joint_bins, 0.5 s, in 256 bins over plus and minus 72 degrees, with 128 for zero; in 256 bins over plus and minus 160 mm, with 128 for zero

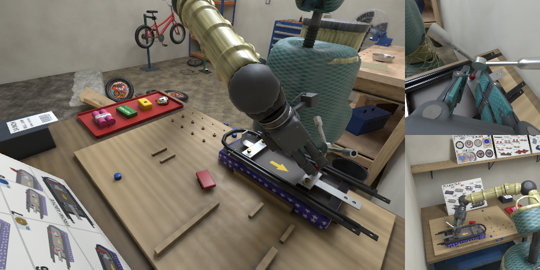R joints 126 3 66 87 -4 -67 90, 548 313 114, -57 41 -71, 59 81 0, 24. Torso joints 404. Camera 978 428 415, -55 -62 -56, -77 64 5

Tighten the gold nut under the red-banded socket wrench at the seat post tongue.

127 125 133 118 111 108 103 81 127
